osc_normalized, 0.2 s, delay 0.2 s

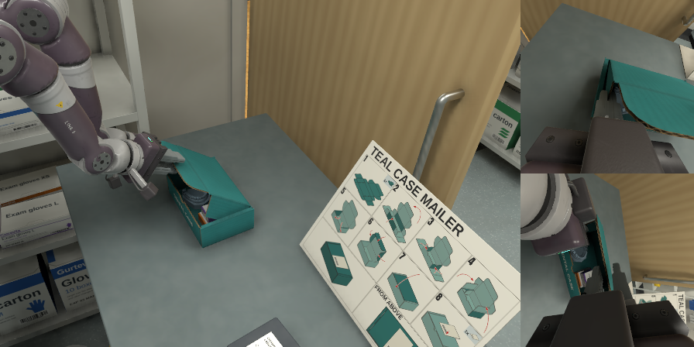R 496 -9 183, 76 30 -57, 60 1 80, 20. L 526 88 100, 79 1 -61, 7 -99 8, 2. Base. Camera 266 -808 846, 38 67 -64, 89 -46 4

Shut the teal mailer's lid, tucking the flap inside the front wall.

[0.004, -0.001, -0.003, 0.000, 0.000, 0.000, 0.74, 0.000, 0.000, 0.000, 0.000, 0.000, 0.000, 1.00, 0.000, 0.000, 0.000]
